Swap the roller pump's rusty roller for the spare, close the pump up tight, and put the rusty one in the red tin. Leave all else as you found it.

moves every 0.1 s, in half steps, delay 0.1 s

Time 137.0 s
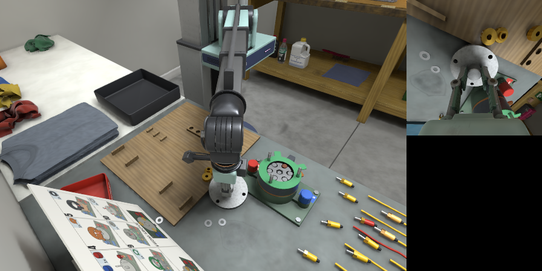C543 R508635344505598517522483596029e509580359

R498462495
R497452497497500501500
R489440506488500503500
R475438522480500506500
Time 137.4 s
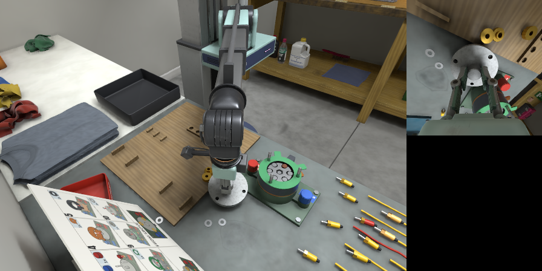C543 R507629344505599516523483596029e508576359

R453452547480500506500
R433474569485500504500
R418490584490500502500
R411498590
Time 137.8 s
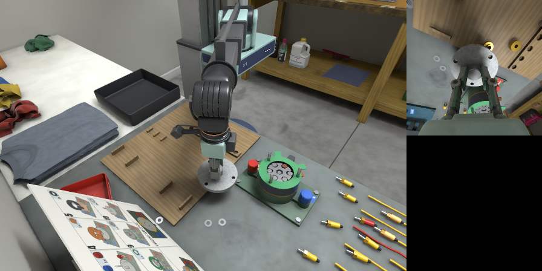C543 R499622352501600505523494597029e504568371

R411498590496500500500
R412500588495500502500
R417510586
R424522578497500503500
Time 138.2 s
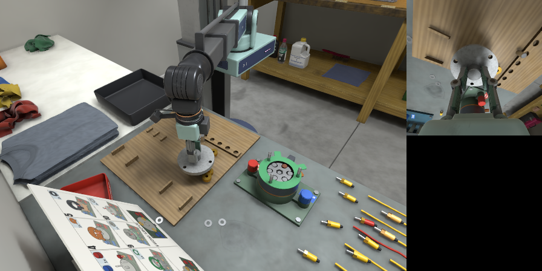C543 R484622367501600502523498597029e492569387

R445540557497500501500
R468552534
R487552514
R496540505
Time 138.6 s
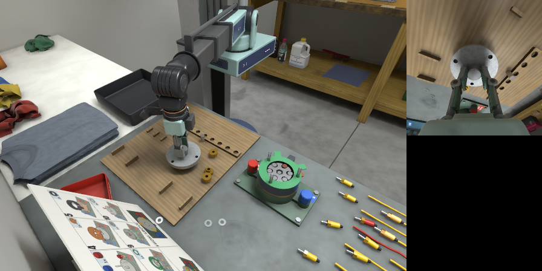C543 R475629376501600500523500597029e484574399

R498528499
R500518500
R500512500
R502506501500500500513
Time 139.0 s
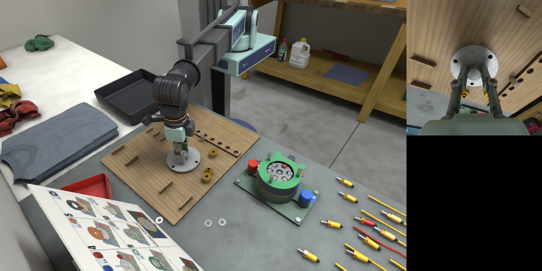C543 R475635376500600500523499597029e483579399

R500504500
hold
hold
R500500500
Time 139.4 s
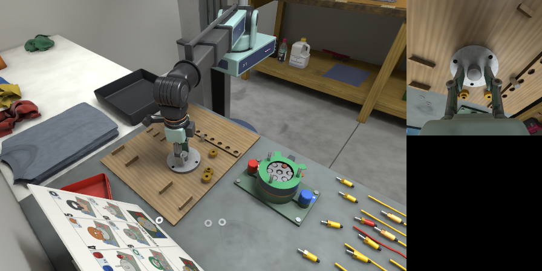C543 R475635376500600500523500597042e483580399

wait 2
R500484500
R504468502499500502500
R518448504493502506500
R541440505486506511500
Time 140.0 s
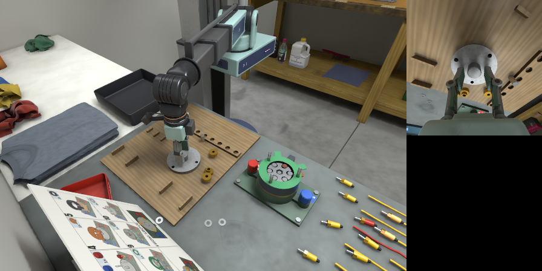C543 R475632376500600500523500597042e483578399

R577448509475512522500
R607462514465516531500
R630476517456518535500
R636480518451518538500
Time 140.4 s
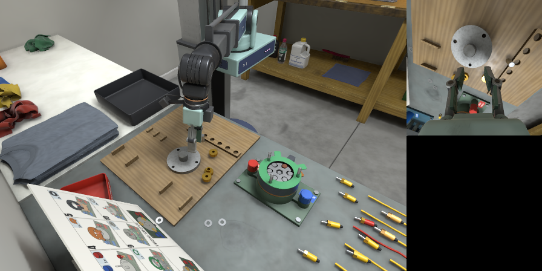C543 R488624378487598486528517594042e498572407

R636482518449518537500
R636482518447518536500
R638484519446516533500
R637484516446516533500
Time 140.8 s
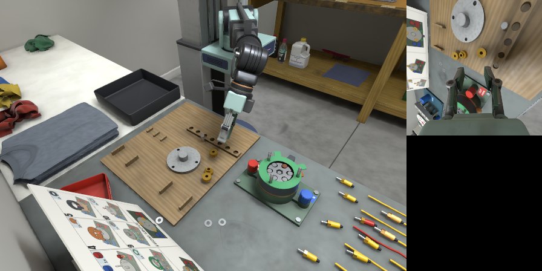C543 R511621381463585462531550581042e529575425

R634488513445514531500
R628492506445514531500
R620502495444512528500
R610508482444510528500
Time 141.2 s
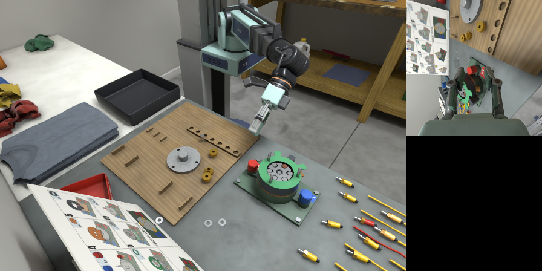C543 R533619382445561443525577559042e556584438

R598518466442508527500
R588528453442506527500
R579538438441504526500
R571544433443504525500
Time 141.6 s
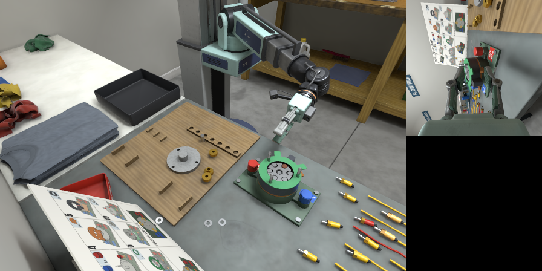C543 R550623377435530431513595529042e576600440

R555540439451502522500
R540530452464500517500
R523518473478500510500
R510508487
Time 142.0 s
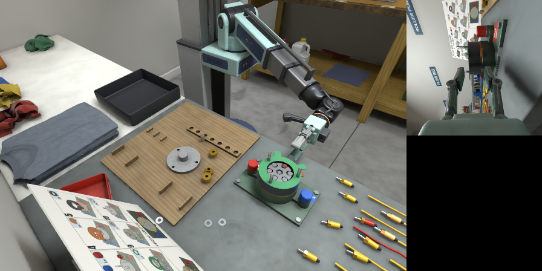C543 R559629367432503427501600503042e587620432

hold
hold
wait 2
R492498492
R485498485
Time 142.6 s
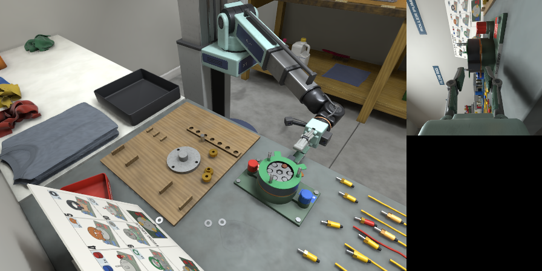C543 R560629366432500427500600500042e589624430

R479500478
R477500477
R477500477
R480500480
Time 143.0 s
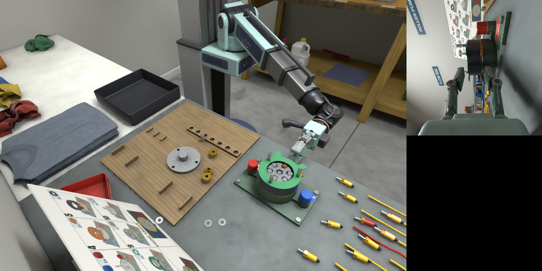C543 R557629363432500427500600500042e586623427

R487500485
R493500491
hold
hold
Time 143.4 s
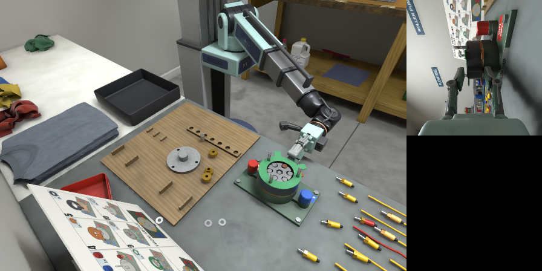C543 R554629361432500427500600500042e584623425

R500500500500500500476
hold
hold
hold
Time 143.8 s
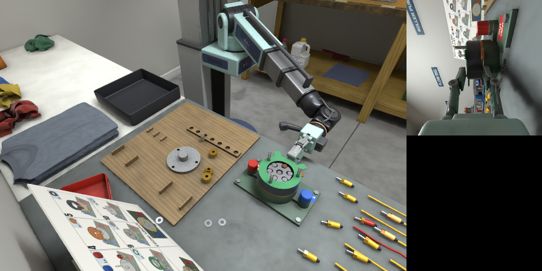C543 R554629360432500427500600500029e584624424

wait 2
R500496500497500501500
R500492500496500505500
R500488500493500506500
R500484500492500508500
R500476500
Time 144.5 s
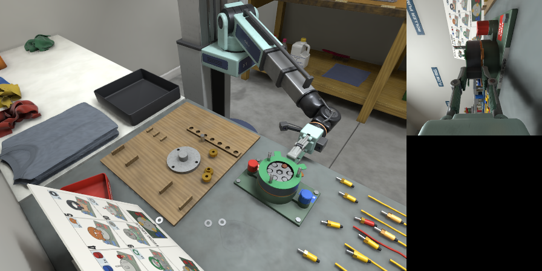C543 R554629360431499427499600500030e584624424

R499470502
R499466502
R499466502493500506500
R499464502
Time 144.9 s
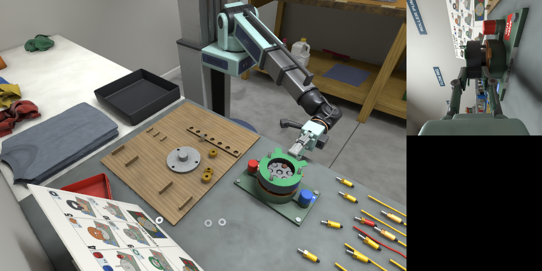C543 R554626360432499427499600499030e584621425

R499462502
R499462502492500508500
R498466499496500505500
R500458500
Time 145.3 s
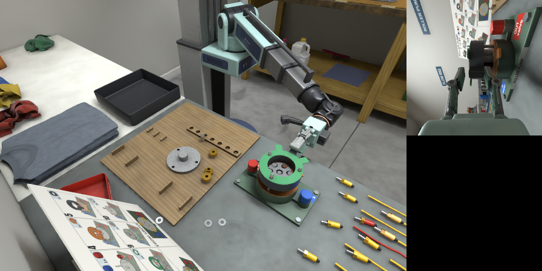C543 R554621360432497427498600498044e584618425

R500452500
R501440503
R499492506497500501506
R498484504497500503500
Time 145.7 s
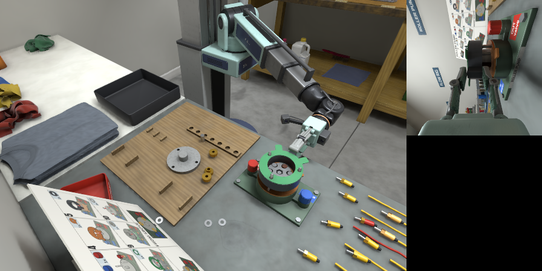C543 R554623360431502427501600502031e584616425

hold
hold
hold
hold
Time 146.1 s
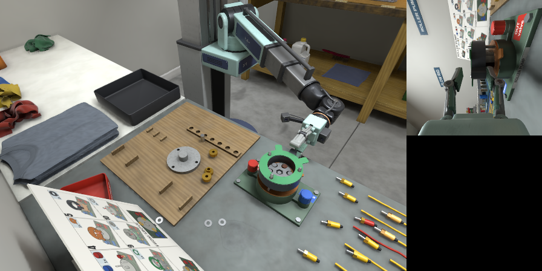C543 R554621360431500427500600500049e584616425

R499502502
R499504502
R500504500
R500502500
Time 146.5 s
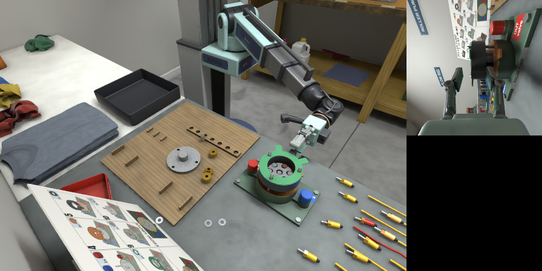C543 R554621360431500427500600500049e584617425

R500504500
hold
R500504500
hold
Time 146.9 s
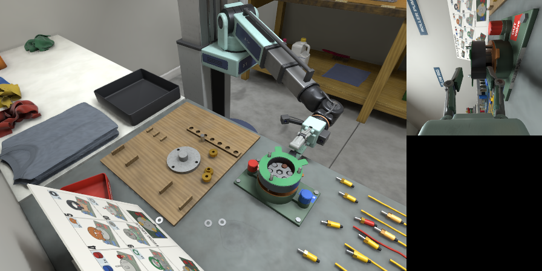C543 R554622360431500427500600500049e584618425

R500502500
hold
R500500500499500502497
R502502501
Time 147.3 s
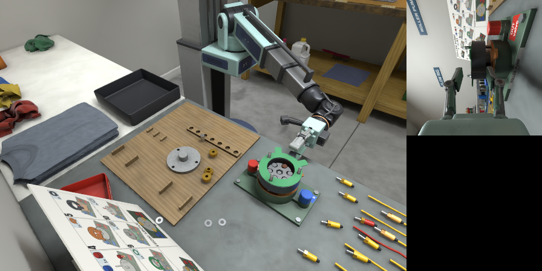C543 R554623360431500427500600500049e584618425

R502504501
R502506501
R502508501
R502510501
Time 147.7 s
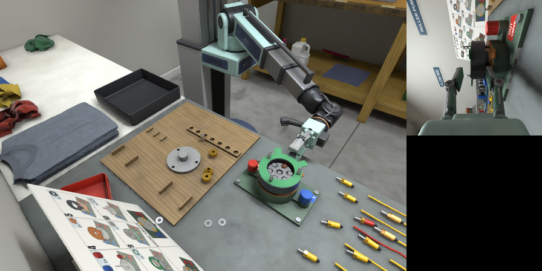C543 R554624360431500427499600500047e584619425

R502510501
R502510501
R502512501
R502512501
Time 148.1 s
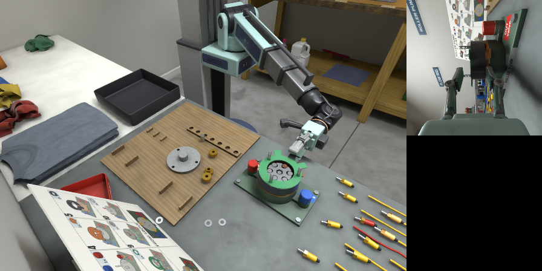C543 R554627360431499427499600500047e584621424

R502512501
R502512501
R500514500501500498500
hold
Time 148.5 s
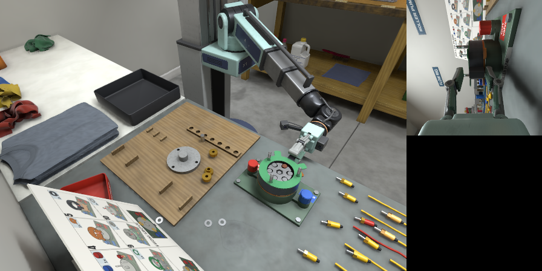C543 R554629360431499427499600500046e585624424

hold
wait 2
R500498500500500500472
hold
hold
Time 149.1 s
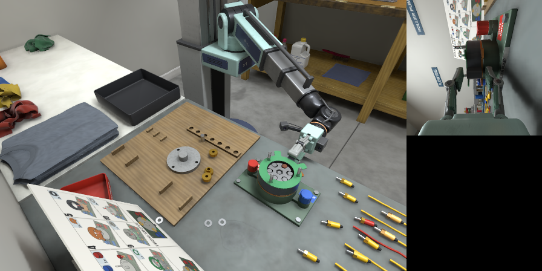C543 R554629360431500427500600500046e584624424

R498500499
hold
hold
hold
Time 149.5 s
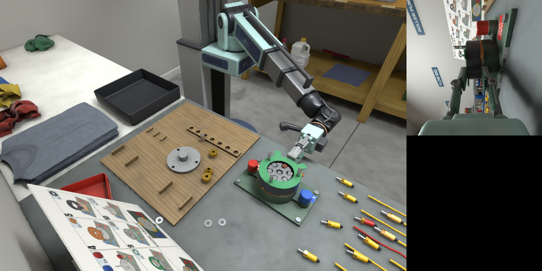C543 R554630360431500427500600500030e584624424

hold
R498496499499500502500
R498494499497498503500
R498492499
R498490499494498504500
R500488500493500506500
R500486500491500507500
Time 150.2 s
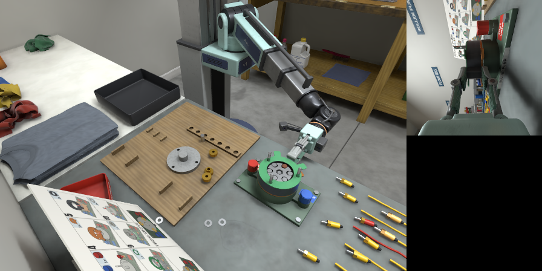C543 R554629360432500427500600500030e584624425

hold
hold
hold
hold
R499488502
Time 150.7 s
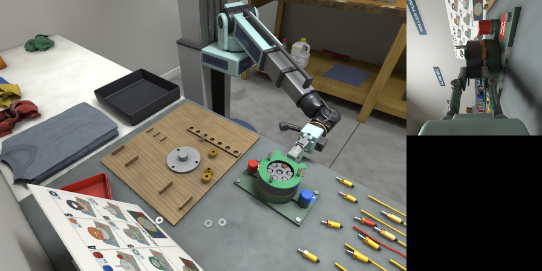C543 R554629360432498427499600498030e584624425

R499486502
R499482502
R499480502
R500478500
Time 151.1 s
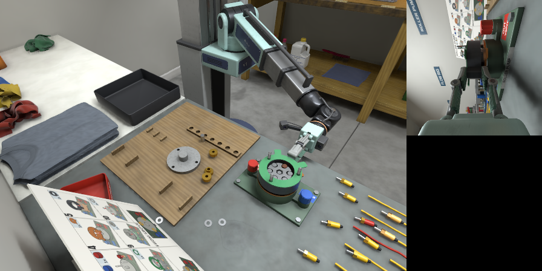C543 R554627360432498427499600498030e584623425

R500478500
R500480500
R499478502495500507500
hold
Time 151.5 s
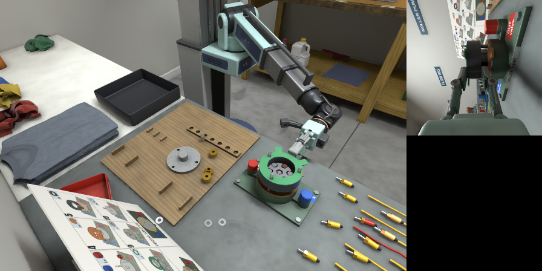C543 R554625360432498427499600498030e584621425

hold
R499490502493500506500
R500492500492500508500
hold
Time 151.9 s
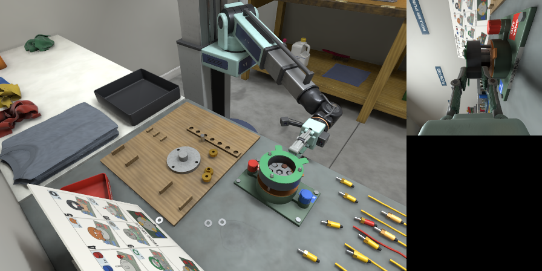C543 R554623360432497427498600498030e584620425

R500494500492500508500
hold
hold
hold
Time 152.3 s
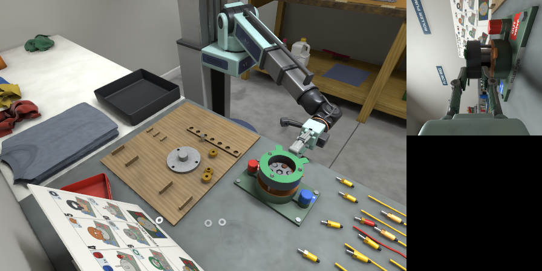C543 R554624360432496427497600497030e584621425

hold
R499488502
R499484502
R499480502
R499478502
R500478500
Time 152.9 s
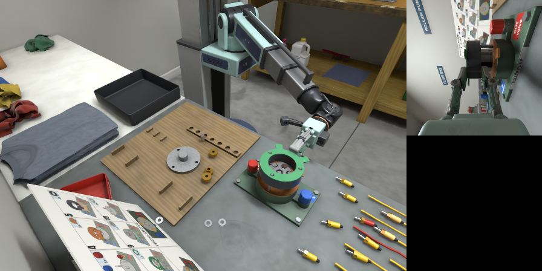C543 R554622360432495427497600497030e584620425

R500478500
R500478500
R499480502
hold
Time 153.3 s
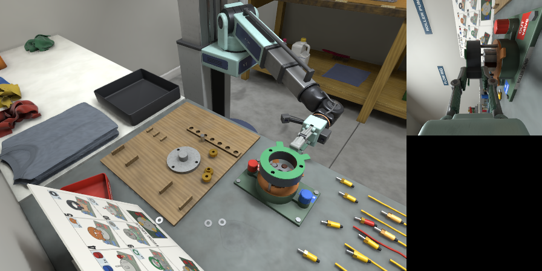C543 R554620360432496427497600497030e584618425

hold
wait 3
R499490502
hold
hold
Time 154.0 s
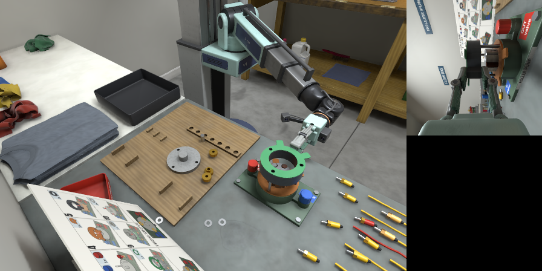C543 R554619360432495427497600497030e584617425

R499492502
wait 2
R499486502
R499478502
R499470502
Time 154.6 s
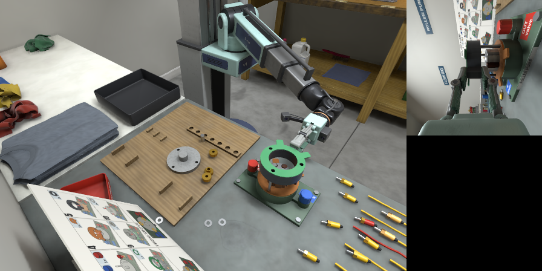C543 R554618360432496427497600497030e584616425

R499466502
R500462500
R499462502494500504500
R499462502
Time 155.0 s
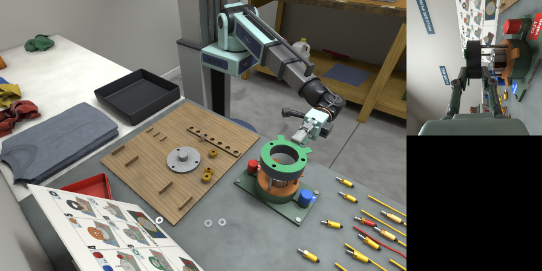C543 R554613360432496427497600497030e584613425

R501462503
R506458507
R514458517496500505500
R529468534
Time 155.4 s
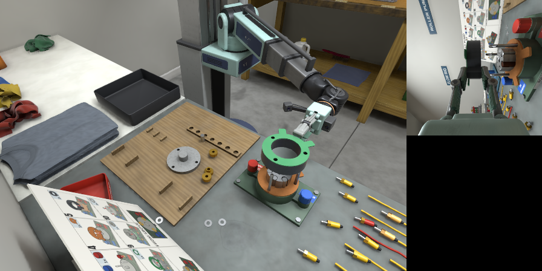C543 R554608361432496427497600497030e584608426

R544480550
R555492559
R556496562
R558496562
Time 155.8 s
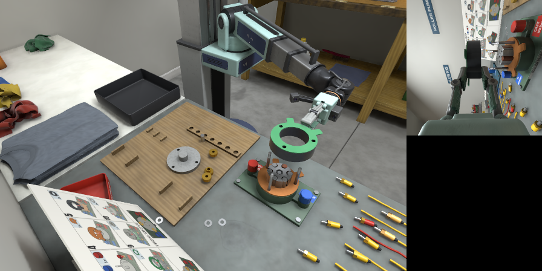C543 R562606369432496427497600497030e589605432

R555496563
R555498563
R552506560
R543526547
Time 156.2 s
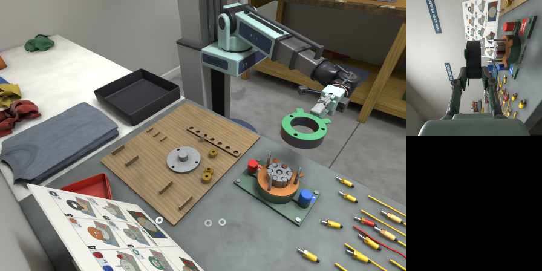C543 R571606379432496427497600497030e597605441

R529548532
R514566517
R506576507
R501578503
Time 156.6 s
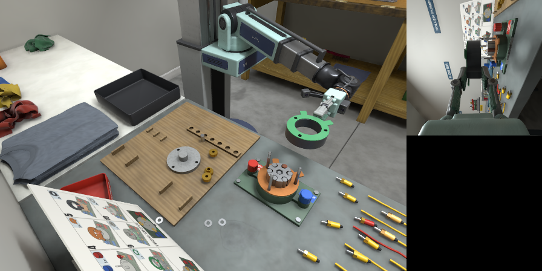C543 R576617385432496427497600497030e602614447

R500580500
R500578500
R499574502
R499560502
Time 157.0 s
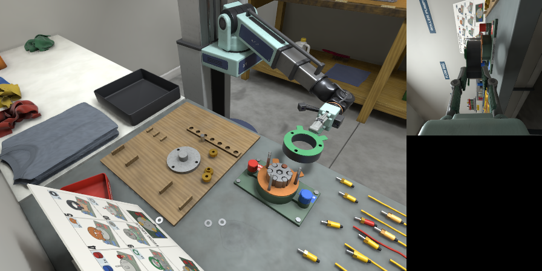C543 R576630384432496427497600497030e602624447

R499546502
R499532502
R499522502
R499516502
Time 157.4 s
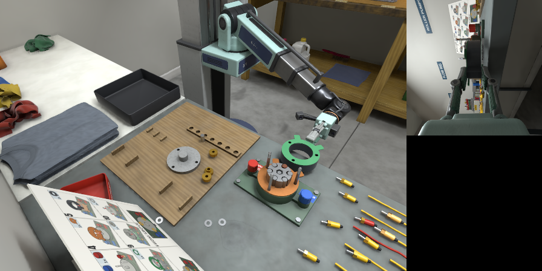C543 R576639385432496427497600497030e602632446

R500510500497500503500
R500506500497500501500
R500506500504500495516
hold
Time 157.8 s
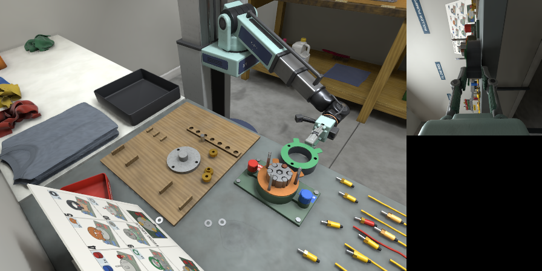C543 R576641384432498427499600498030e602634446

R499502502
hold
hold
hold
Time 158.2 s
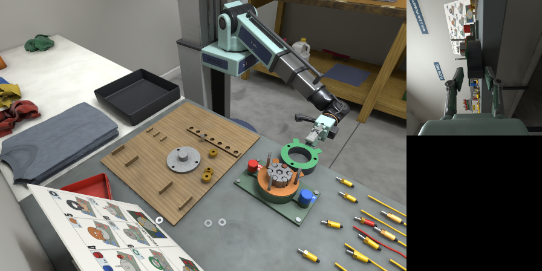C543 R576641385432499427500600499046e602633446

hold
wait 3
R499502497
hold
hold
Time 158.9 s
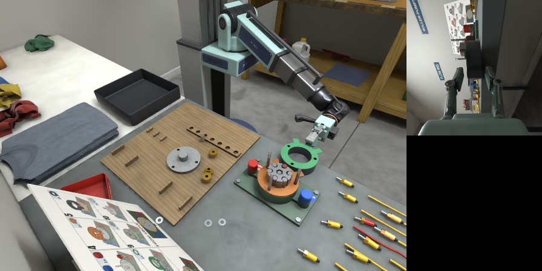C543 R576642385432499427500600499046e602634446

hold
hold
R510500511
R521498522
R531488533505500493500
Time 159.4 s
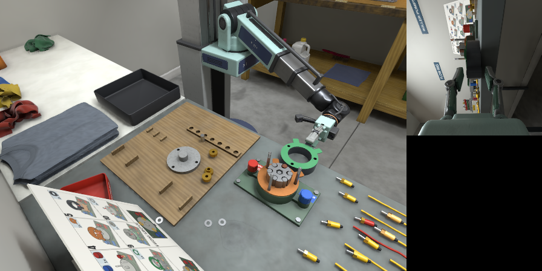C543 R577642385432499427500600499046e602634446

R532472536509500484500
R524446526517502470500
R511426514525502458500
R500414500529504449500
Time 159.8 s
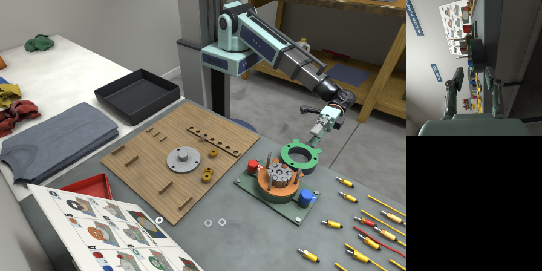C543 R582636390432511428510599505046e606627451

R494410493530504446503
R489416486530506446503
R481422479532508446504
R471432468532510446500
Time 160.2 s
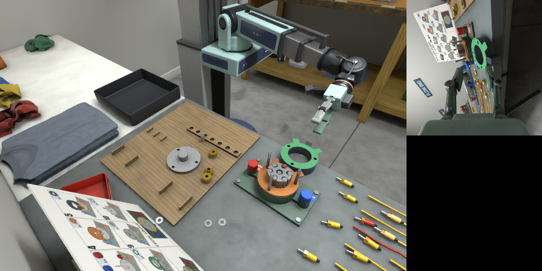C543 R581622389439544434540589522050e603599448

R460440456534512447504
R449452443533512449500
R438462432533514449505
R426474420535516450500
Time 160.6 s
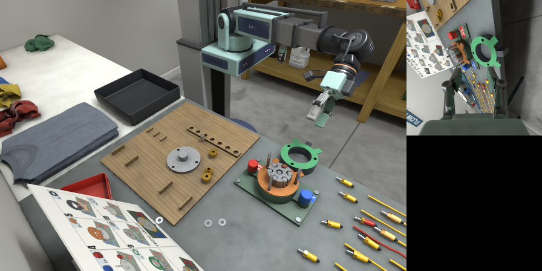C543 R574612382452572450566567533057e592577435

R417484409535516450505
R411490404536518452500
R408492401538518453505
R408492401540520454500
